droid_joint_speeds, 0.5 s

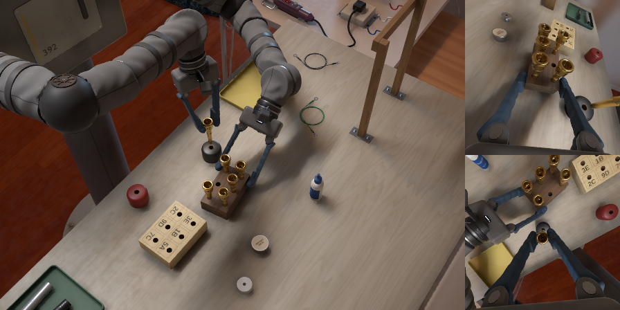R joints 98 -8 -103 101 -127 100 -86, 388 141 134, 24 -7 -97, -26 -96 0, 21. L joints 18 43 -29 102 -109 73 -70, 490 132 30, 15 -81 -57, -95 -27 13, 73. Camera 1047 -379 1161, -43 39 -81, 71 70 -4

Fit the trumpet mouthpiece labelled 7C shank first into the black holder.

[-0.04, -0.01, -0.05, -0.01, -0.03, -0.04, 0.03, 1.00, 0.00, 0.00, 0.00, 0.00, 0.00, 0.00, 0.00, 0.49]
